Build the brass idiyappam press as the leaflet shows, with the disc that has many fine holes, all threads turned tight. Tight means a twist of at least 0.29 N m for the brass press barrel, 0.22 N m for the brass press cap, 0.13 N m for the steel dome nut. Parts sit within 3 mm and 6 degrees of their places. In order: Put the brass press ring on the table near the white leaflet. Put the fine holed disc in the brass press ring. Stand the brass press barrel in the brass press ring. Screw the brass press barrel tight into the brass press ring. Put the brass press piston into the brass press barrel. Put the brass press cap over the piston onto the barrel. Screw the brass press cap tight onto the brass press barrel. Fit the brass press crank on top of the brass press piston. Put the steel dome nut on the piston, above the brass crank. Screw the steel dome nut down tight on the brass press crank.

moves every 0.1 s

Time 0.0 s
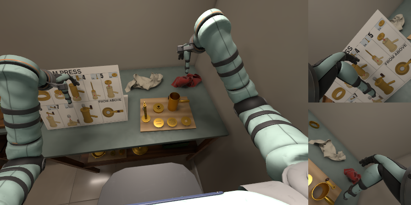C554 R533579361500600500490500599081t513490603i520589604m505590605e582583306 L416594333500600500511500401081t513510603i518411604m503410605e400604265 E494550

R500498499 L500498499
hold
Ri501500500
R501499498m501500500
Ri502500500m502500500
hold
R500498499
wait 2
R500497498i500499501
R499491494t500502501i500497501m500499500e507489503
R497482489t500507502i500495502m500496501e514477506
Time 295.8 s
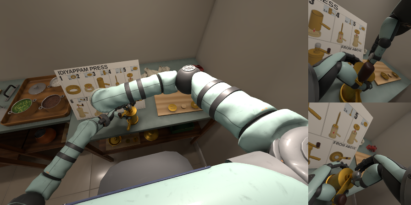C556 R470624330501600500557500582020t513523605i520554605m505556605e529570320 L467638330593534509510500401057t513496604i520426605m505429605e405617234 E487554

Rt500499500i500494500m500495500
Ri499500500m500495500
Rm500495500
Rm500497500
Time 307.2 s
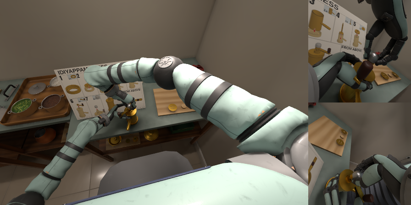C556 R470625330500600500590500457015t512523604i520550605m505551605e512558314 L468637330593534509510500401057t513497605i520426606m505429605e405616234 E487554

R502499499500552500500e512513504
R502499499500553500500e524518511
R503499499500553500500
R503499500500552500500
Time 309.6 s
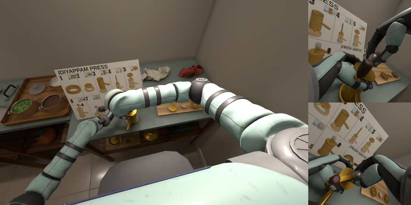C556 R470625330500600500509501600015t512523604i520550605m505551605e542582319 L468637330593534509510500400057t514497605i520426606m505429605e405616234 E487554

hold
hold
Lt499483499
hold
hold
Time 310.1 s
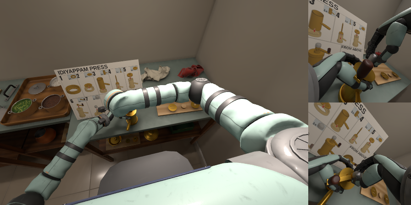C556 R470625330500600500508500600015t512523604i521550606m506551605e542582319 L467637330593534509510500401057t513497605i520426606m505429605e405616234 E487554

R502499499
Rt501507499i499497499m500496498
Rt500503500i499499500m500498500
Rt500499500i500501500m500501500
Ri500501500
Rt500498500i500502500m500502500
Rt500498500i500502500m500503500
Rt500495500i500506500m500506500
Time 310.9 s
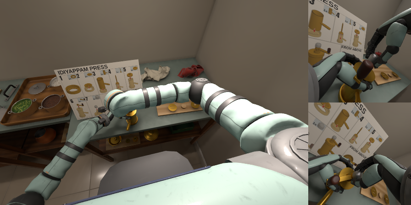C556 R470625330500600500508500600020t512520605i521553606m506553606e542582319 L467637330593534509510500401057t513497604i520426606m505429605e405616234 E487554

Rt500494500i500510500m500509500
Rt501497500i500508500
Rt501500500
hold
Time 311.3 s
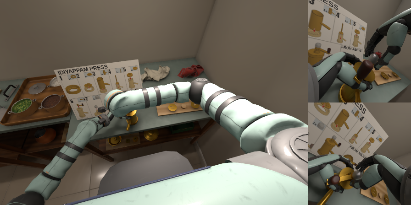C556 R470625330500600500508500600033t513517605i521562606m506562606e542582319 L467637330593534509510500401056t513497604i520426606m505429605e405616234 E487554

hold
R501498499500499500500i499500500
R501498499500490500500
R502498499500478500500
R503499499500465500500e528490509
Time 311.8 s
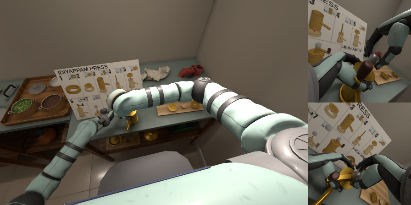C556 R470625330500600500491500600032t513517605i520562606m506562606e546582320 L468637330593534509510500401056t513497604i520426606m505429605e405616234 E487554

R502499499500456500500
R502498499500452500500
R501498500500451501500
R501498500499450501500
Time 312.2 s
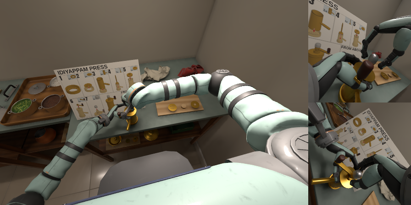C556 R470625330501600501429500570032t513517605i520562606m506562606e560575323 L467637330593534509510500401056t513497604i520426606m505429605e405616234 E487554

R502498499499450500500
R502499499499450500500
R501498500499451501500
R500497501499451501500
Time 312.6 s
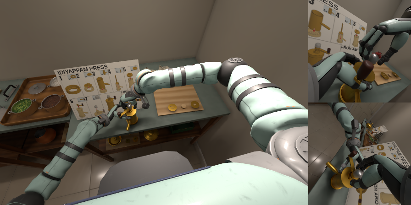C556 R470625329501600501400501501032t513517605i520562606m506562606e564566326 L467637330593534509510500401056t513497604i520426606m505429605e405616234 E487554

R500497500499451501500
R500498499499451501500
R500498499499450500500
R500498498500450500500
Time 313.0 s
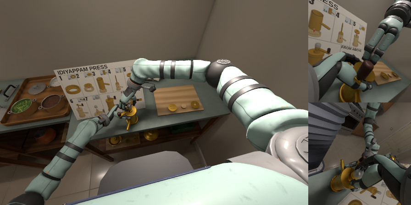C556 R470625330500600500426500432032t513517605i520562606m506562606e553569326 L467637330593534509510500401056t513497604i520426606m505429605e405616234 E487554

R501498498500451500500
R501498499500451500500
R501498499500450500500
R501499499501450500500
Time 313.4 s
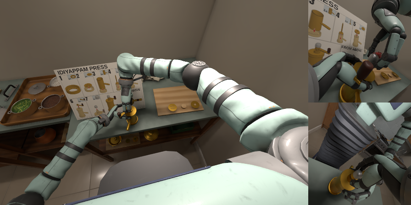C556 R470625330499600499494499400032t513517605i520562606m506562606e532568322 L467637330593534509510500401056t513497604i520426606m505429605e405616233 E487554

R502499499502451499500
R502498499502451499500
R502498499501451500500e467490483
R502498499502451499500e476486488
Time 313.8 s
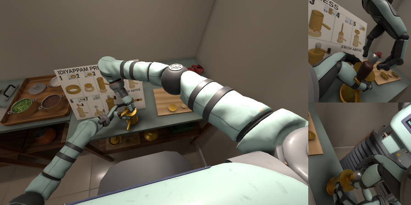C556 R470625330499600498563499423032t513517605i520562606m506562606e516565315 L468638330593534509510500401056t513497604i520426606m505429605e405616234 E487554

R502498500502451499500e485487493
R502498500501459500500
R502498499500470500500e499496501 Lt501484500
R502499499500483500500
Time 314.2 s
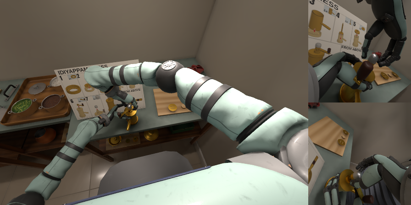C556 R470625330500600499597500474032t513517605i520562606m506562606e513561315 L468637330593534509510500401056t512497604i520426606m505429605e405616234 E487554

hold
hold
Rt500503500i500496500m500497500
Rt500506500i500493500m500494500
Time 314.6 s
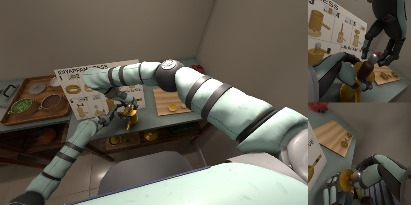C556 R470625330500600499598500479031t513518605i520561606m506561606e513560314 L468637330593534509510500401057t513497605i520426606m505429605e405616234 E487554

Ri500493500
Rt500505500i500493500m500494500
Rt500505500i500493500m500494500
Ri500493500m500494500
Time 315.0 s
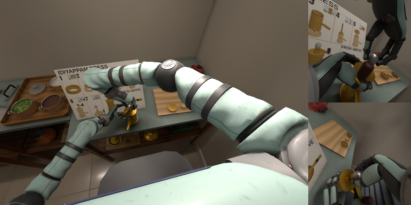C556 R470625330500600499598500479018t513523605i520553606m506554606e513560314 L468637330593534509510500401057t513497605i520426606m505429605e405616234 E487554

Rt500501499i500497499m500498499
Rt500506498i500497498m499497498
Rt501511497i499496498m499496498
Rt501513496i499495498m500495497
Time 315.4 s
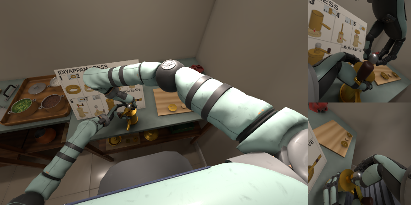C556 R470625330500600499598500479015t513524604i520550605m505553606e513560314 L468637330593534509510500401057t513497605i520426606m505429605e405616234 E487554

R502498499500501500500t501512497m500495498
R502498499500510500500
R501498499501522500500m500494498
R501499499500535500500
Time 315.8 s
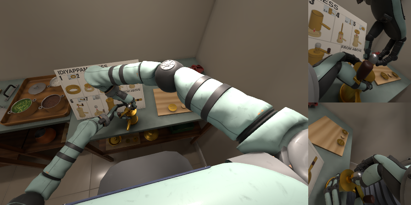C556 R470625330500600500593500463014t513525604i520550605m505554606e512560314 L468637330593534509510500401057t513497605i520426606m505429605e405616234 E487554

R502498499500545500500 Lt502483500
R502498499500549500500e514507507
R502499499500550501500e526513513
R503499499500550501500e536515517
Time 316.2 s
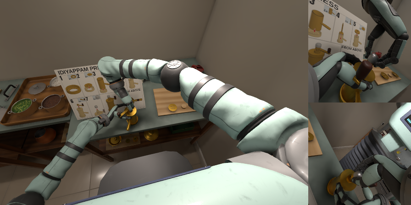C556 R470625330500600500544500410014t512525604i520550605m506554606e519563317 L468638330593534509510500400057t513497605i520426606m505429605e405616234 E487554

R503498499500549500500
R502498499500549500500
R501499499500550501500
R502499499500550501500
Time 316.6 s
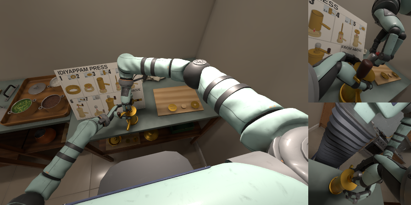C556 R470625330500600500470500405014t512525604i520550605m506554606e539567324 L467638330593534509510500401056t513497605i520426606m505429605e405616233 E487554

R502498499500550501500
R502498499501550500500
R502499499501550500500
R502499500501550501500
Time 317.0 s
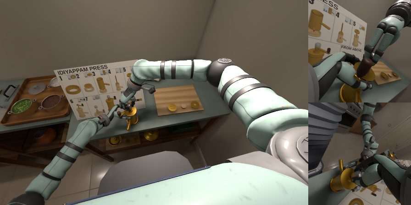C556 R470625330501600500412501453014t513525604i520550605m506554606e558567326 L467638330593534509510500401056t514496605i520426606m505429605e405616234 E487554

R502499500501549501500
R502499498500548500500 Lt500485499i499513500
R501499498500547500500e505507498
R501499499501548501500
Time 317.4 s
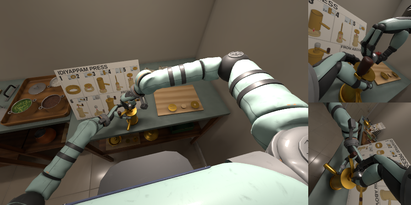C556 R470625330501600499403501525014t513525604i520550605m506554605e564564327 L468638330593534509510500400057t514496605i520426606m505429605e405617234 E487554

R501498500501550501500
R501498500501551500500
R501499499501550500500
R500499499501542500500 Lt499484499
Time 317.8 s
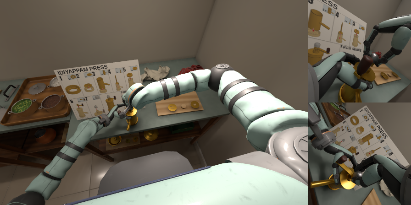C556 R470625330500600500448500585014t513525604i520550605m506554605e555573324 L468638330593534509510500400057t514497605i520426606m505429605e405617234 E487554

R500498499501532500500e473505497
R501498500501519500500t504511497m499493497
R502499500500507499500
hold
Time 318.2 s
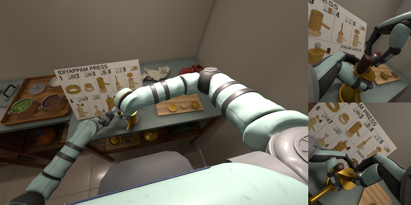C556 R470625330500600500476500597014t512525604i520549605m506554605e548574324 L468637330594534509510500400057t514497604i520426606m505430605e405616234 E487554

R503498500500501500500
hold
hold
R501499499
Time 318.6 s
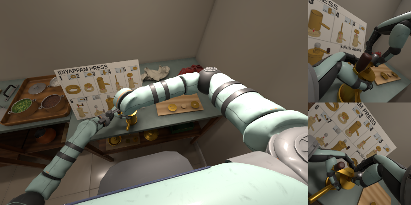C556 R470625330500600500477500597014t513525604i520549605m506553605e548574324 L468637330594534509510500400057t514497604i520426606m505430605e405616234 E487554

Lt498483499i499511499m500505499
hold
hold
hold
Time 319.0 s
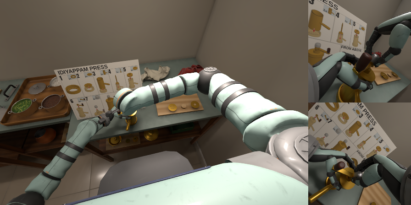C556 R470625330500600500477500597014t513525604i520549605m505553605e548574324 L468637330594534509510500400057t514497604i521427605m505430605e405616234 E487554

hold
Lt498485500i499509500
Lt499494500i499504500m500502500
Lt500501500i500499500m500499500
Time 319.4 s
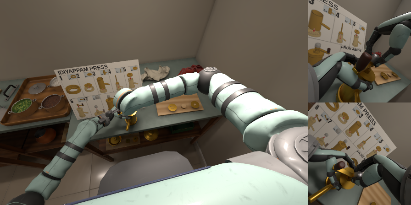C556 R470625330500600500477500597014t513525604i520549605m505553605e548574324 L467637330594534509510500400058t514498604i521426605m505429605e405616234 E487554

Lt500501500i500499500
Lt500501500i500498500m500498500
Lt500502500i500498500m500498500
Lt500504500i500496500m500495500
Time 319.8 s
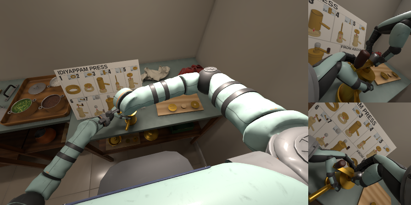C556 R470625330500600500477500597014t514525604i520549605m505553605e548574324 L468638330593534509510500400062t514500604i521424605m505427605e405617234 E487554

Lt499510499i500491500m500487500
Lt499510498i499493500
Lt499508498i499495500
hold
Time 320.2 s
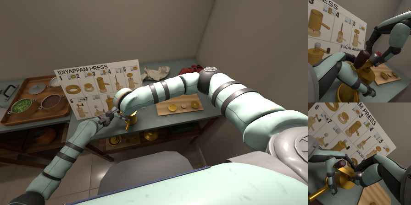C556 R470625330500600500477500597014t514525604i520549605m505553605e548574324 L468637330594534509510500400081t513511603i520415605m506415605e405617234 E487554

Lt500502499i500499500
Lt500500499
Lt500498500
Lt501496501
Lt502494502
Lt501494502
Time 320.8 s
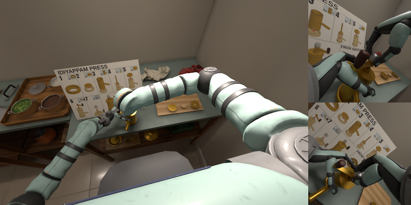C556 R470625330500600500477500597014t514525604i520549605m505553605e548574324 L468637330594534509510500400081t513508603i520415605m506415605e405617234 E487554

L498498499t501494502
Rt501512496i499497499 L494498498t500495501
L486499497t500497500e498499495
R500499500 L479499497t499502500e496498493
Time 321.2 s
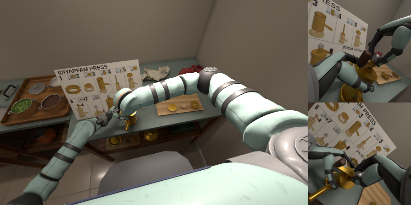C556 R470625330500600500477500597014t514525604i520550605m505553605e548574324 L464637329593534509510500401074t514502605i520415605m506415605e404616232 E487554

R499500500 L475499497t499505500e492496494
R498500499 L474499497e491495494
R497500499 L474498496e491495494
R497500500 L474496495
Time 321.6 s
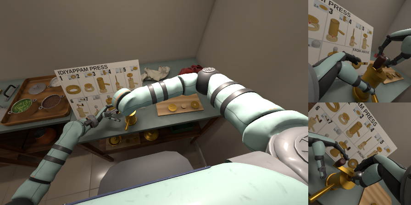C556 R468625330500600500477500597014t514525604i520550605m505553605e547575323 L452638328593534509510500400079t513507604i520415605m506415605e400614230 E487554

R497500500t499511497 L480489490
R498500499 L487481485
R499500499 L493476483
L497474483
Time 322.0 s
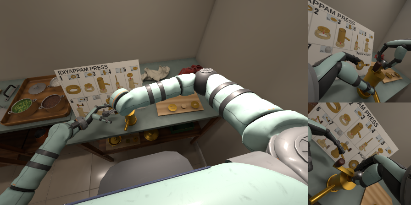C556 R466626330500600500477500597014t514525604i520550605m505553605e545575323 L445631323593535510510500401079t513507604i520415605m506415605e394610224 E487554

L499480486
L500486492
R501500500 L501492496
hold
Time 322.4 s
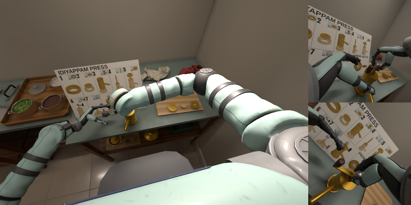C556 R466626330500600500477500597014t514525604i520550605m505553605e545575323 L444625319593535510510500401079t513507604i520415605m506415605e390607220 E487554

hold
hold
hold
L502498500
L503498500
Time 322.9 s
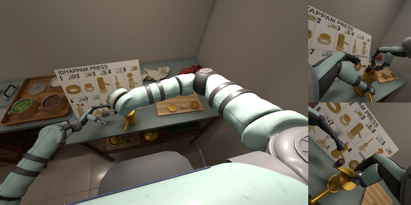C556 R466626330500600500477500597014t514525604i520550605m505553605e545575323 L444625319593534509510500401079t513507604i520415605m506415605e390607220 E487554

hold
hold
Rt498509497m500495498 Lt500498500i500501500m500502500
Rt499504499i500499500m500498499 Lt500493500i500506500m500508500
Rt500499500i500501500m500501500 Lt500488500i500511500m500513500
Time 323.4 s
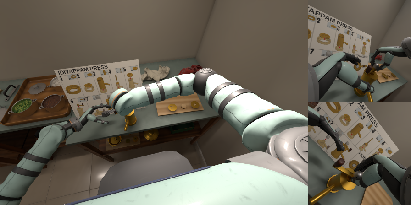C556 R466626330500600500477500597015t514524604i520550605m505553605e545575323 L444625319593534509510500401070t513502605i520419606m505420605e390607220 E487554

Rm500501500 Lt500489500i500511500m500513501
Rt500499500i500502500m500502500 Lt500490499i500510499m500512500
Rt500498500i500502500m500502500 Lt500489500i500511500m500512500
Rt499496500i500504500m500505500 Lt500490500i500511500m500505500
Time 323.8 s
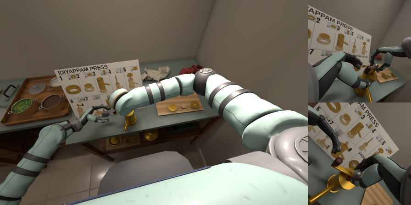C556 R466626330500600500477500597021t514521604i521554605m505556605e545575323 L444625319593534509510500401042t513489605i520433605m505435605e390607220 E487554

Rt499493500i500509500m500506500 Lt500496500i500505500m500505500
Rt499495500i499508500m500505500 Lt500497500i500504500
Rt499498500 Lt500499500
Ri500501500 Lt500493499i500505499m500504499
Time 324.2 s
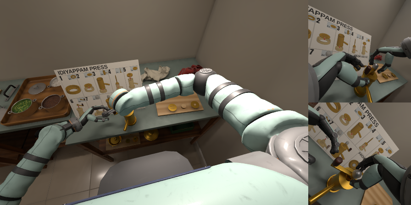C556 R466626330500600500477500597032t513516604i520562605m506561605e544575323 L444625319593534509510500401034t513485605i520438605m505438605e390607220 E487554

Lt500498500i500501500m500501500
L501498500i500499500m500499500
R502498499 L502498501
L504498503m500499500
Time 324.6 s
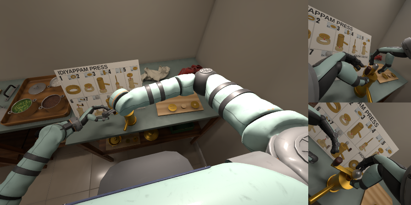C556 R466626330500600500477500597032t513517604i520561606m506561605e545575323 L445624319593534509510500400032t513483604i520439605m505438605e390607220 E487554

L506498506
R501499499500499500500 L508498508
R501498499500491500500 L510498508
R501497499500480500500 L510499505
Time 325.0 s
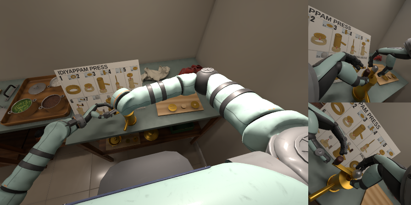C556 R466626330501600500467500594032t513517604i520561606m506561605e546575323 L448624323593534509510500400032t513483605i520438605m505438605e391608224 E487554

R502497499500469500500 L510498503
R502497499500460501500 L510498501
R501497499500460501500 L508499500
R501496499500466501500 L505499500
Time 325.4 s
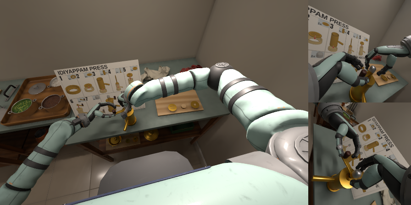C556 R466625330500600501422500563032t513517604i520561606m506561605e556571325 L451624324593534509510500400032t513483605i520438605m505438605e391608226 E487554

R501497500500479501500
L501498499
R500498499499499500500
hold
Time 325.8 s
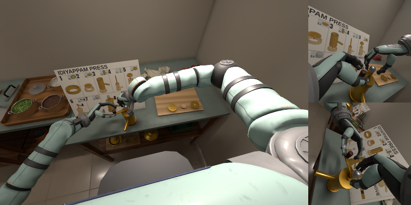C556 R466625330500600500415500552032t513517604i520561606m506561605e559569326 L451624324593534509510500401032t513483605i520438605m505438605e392608226 E487554

hold
L501499498t500498500i500501500m500502500
R500499499 L500500498t500495500i500505500m500505500
R499499499 L499499498t500495500
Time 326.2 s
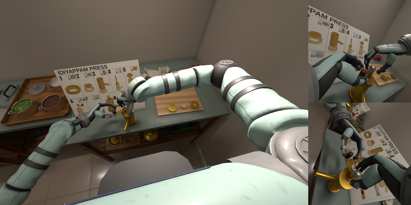C556 R465625330500600500415500552032t513517604i520561606m506561605e559569326 L451625323593534509510500401026t513480605i520441605m505441605e392608226 E487554

L499499498t500495500i500505500m500505500
R500498500 Lt500496500i500505500m500505500
Lt500496500i500505500m500505500
Lt500496500i500505500m500505500
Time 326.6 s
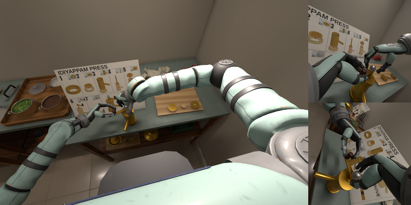C556 R465625330500600500415500552032t513517604i520561606m506561605e558569326 L451625323593534509510500400016t513475605i520447605m505447605e392608225 E487554

Lt499500500i500505500m500505500
Li500505500m500505500
Lt500501500i500506500m500499500
Li500506500
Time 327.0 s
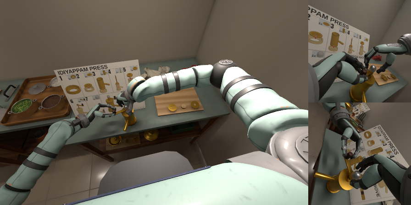C556 R465625330500600500415500553032t513517604i520561606m506561605e558569326 L451625323593534509510500401014t513477605i520452606m506450606e392608225 E487554

Lt500494499i499502499m500503499
Lt501487497i499504498m500507498
Lt501481494i498506496m499510496
Li498508497
